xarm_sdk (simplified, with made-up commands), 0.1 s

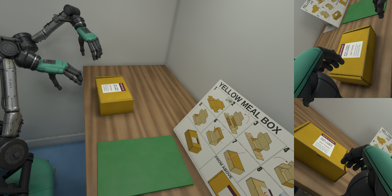R 414 37 953, 34 -1 -94, 94 -4 34, 70, tips 15 4 125, 21 89 126, 4 89 126, -13 90 121, -27 91 109. L 520 237 991, 5 -9 -99, -53 84 -10, 80, tips 15 1 124, 21 -94 125, 4 -94 125, -13 -95 122, -27 -95 107. Base. Camera 438 -626 1350, 38 72 -58, 91 -38 13
right.set_servo_cartesian([414.3, 37.4, 953.1, 159.9, -0.4, 87.8])
right.set_gripper_position(623)
right.move_thumb(14.8, 3.7, 124.7)
right.move_index(21.4, 89.1, 125.6)
right.move_middle(3.9, 89.2, 125.6)
right.move_ring(-12.7, 90.0, 121.4)
right.move_little(-27.2, 90.9, 108.6)
left.set_servo_cartesian([519.9, 237.3, 991.5, -174.1, -0.1, -148.1])
left.set_gripper_position(709)
left.move_thumb(14.9, 0.9, 124.3)
left.move_index(20.9, -94.1, 125.5)
left.move_middle(4.1, -94.4, 125.3)
left.move_ring(-12.6, -94.6, 121.8)
left.move_little(-27.4, -95.4, 106.9)
base.move(0.0, 0.0, 0.0)

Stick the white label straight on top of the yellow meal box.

finish()
